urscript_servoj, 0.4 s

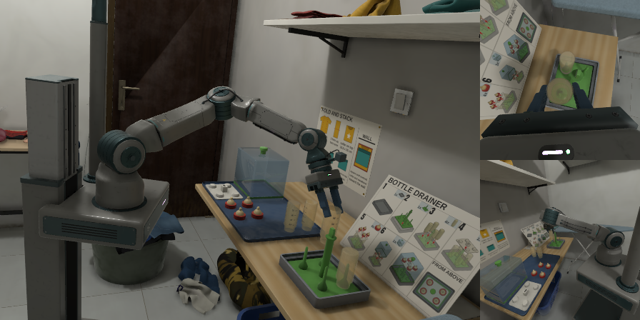R joints -46 65 -77 87 -126 -46 17, 710 -49 200, 36 -43 -83, -75 -66 1, 47. Torso joints 512. Base. Camera 421 -1071 625, 0 96 -29, 99 4 12
servoj([-0.8005, 1.1393, -1.3446, 1.5259, -2.2026, -0.8110, 0.3045])
rq_move(146)
set_torso([0.512])
set_base([0.000, 0.000, 0.0000])

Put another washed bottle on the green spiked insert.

servoj([-0.7788, 1.2085, -1.2890, 1.5166, -2.1563, -0.7556, 0.3254])
rq_move(169)
set_base([0.000, 0.000, -0.0002])
